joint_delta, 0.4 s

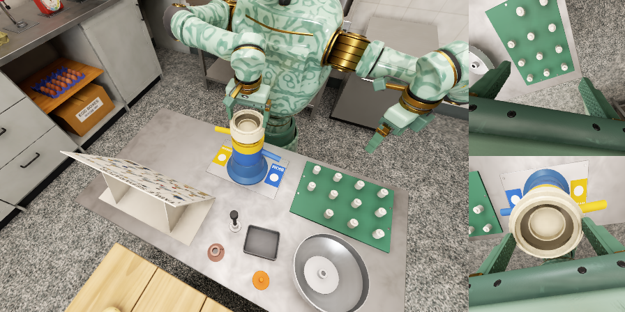R joints 119 -4 -89 79 145 -113 105, 434 104 279, -1 0 -100, 26 -96 0, 100. L joints 129 95 -86 123 -149 165 24, 309 461 298, 0 0 -100, -92 40 0, 103. Torso joints 258. Base. Camera 827 360 758, -44 -36 -82, -58 81 -4

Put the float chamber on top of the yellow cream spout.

R478501491517469522500490 L500500500500500501500500 B500500500
